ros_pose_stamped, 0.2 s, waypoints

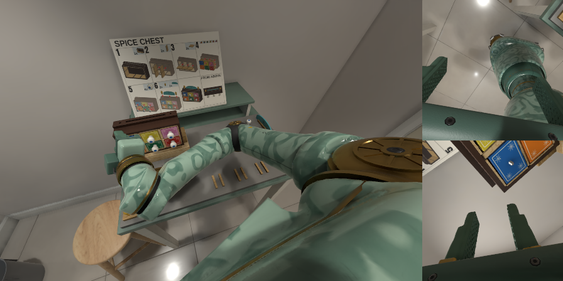R 506 0 1013, 98 7 -18, -19 45 -87, 38. L 307 275 1085, 0 0 -100, 0 -100 0, 110. Base. Head -37 49. Camera 156 -47 1304, 53 -40 -75, -61 -80 0
right_pose: {position: {x: 0.5064, y: 0.0003, z: 1.0135}, orientation: {x: -0.422, y: 0.641, z: -0.312, w: 0.560}}
right_gripper: {position: 0.0375}
left_pose: {position: {x: 0.3071, y: 0.2747, z: 1.0854}, orientation: {x: 1.000, y: 0.002, z: -0.002, w: 0.001}}
left_gripper: {position: 0.1100}
base: {forward: 0.0000, left: 0.0000, turn_left: 0.000}
head: {pan: -0.650, tilt: 0.847}

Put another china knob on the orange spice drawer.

right_pose: {position: {x: 0.5250, y: -0.1219, z: 1.0278}, orientation: {x: -0.347, y: 0.794, z: -0.166, w: 0.470}}
left_pose: {position: {x: 0.3073, y: 0.2745, z: 1.0856}, orientation: {x: 1.000, y: 0.002, z: 0.000, w: 0.001}}
base: {forward: 0.0001, left: -0.0002, turn_left: 0.001}
head: {pan: -0.648, tilt: 0.846}
